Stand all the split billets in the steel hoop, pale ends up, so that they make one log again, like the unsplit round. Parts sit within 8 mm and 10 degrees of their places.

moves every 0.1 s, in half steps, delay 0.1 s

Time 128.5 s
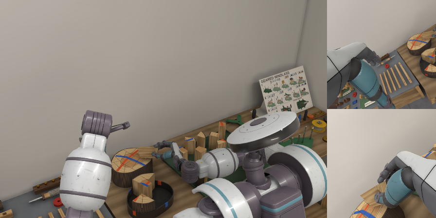C531 R492802642412527539533478592030t521532653i530579654m505585655e635796636 L440715517500600499552499415119t521514652i530370654m506370654e444735409

Re483438525
R498500500e482438523
Rt502516496m501491496e487452516
hold
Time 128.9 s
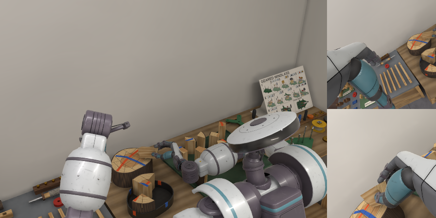C531 R492802642412526539533478592029t521532653i530579654m505585655e632783641 L440715517500600499552499415119t521514652i530370654m506370654e444735409

R500500500500500498500
hold
hold
hold
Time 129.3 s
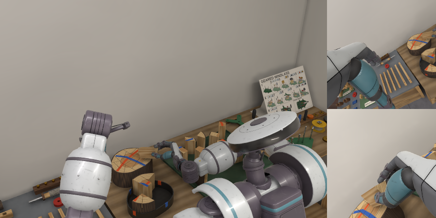C531 R491802642412527539533478592029t522532653i530579654m505584654e631780642 L440715517500600499552499415119t521514652i530370654m506370654e444735408

R500466498e509512497
R500436498500498498500e516524493
R502430500507496493500e518518493
R500444498517494485500e516500501
